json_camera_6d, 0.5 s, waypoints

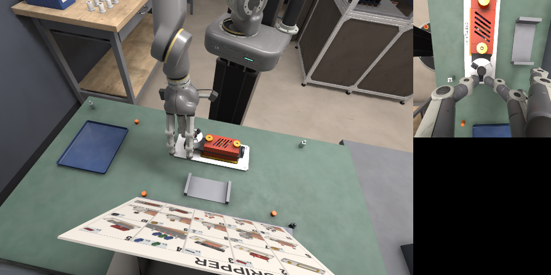R -61 -30 668, 7 66 75, -19 75 -63, 8, tips 0 -18 176, 30 108 170, 0 14 178, -30 95 177. Base. Camera 641, 9 -59 -80
{"arm": {"position": [-0.061, -0.030, 0.668], "rotation": [0.979, 0.097, -0.178, -0.190, 0.749, -0.635], "gripper": 0.008, "thumb": [0.000, -0.018, 0.176], "index": [0.030, 0.108, 0.170], "middle": [0.000, 0.014, 0.178], "ring": [-0.030, 0.095, 0.177]}, "base": [0.000, 0.000, 0.000]}

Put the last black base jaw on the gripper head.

{"arm": {"position": [-0.012, -0.036, 0.626], "rotation": [0.993, -0.114, -0.022, 0.076, 0.782, -0.619], "gripper": 0.021, "thumb": [0.000, -0.023, 0.176], "index": [0.030, 0.124, 0.157], "middle": [0.000, 0.021, 0.178], "ring": [-0.030, 0.122, 0.160]}, "base": [0.000, 0.000, 0.000]}
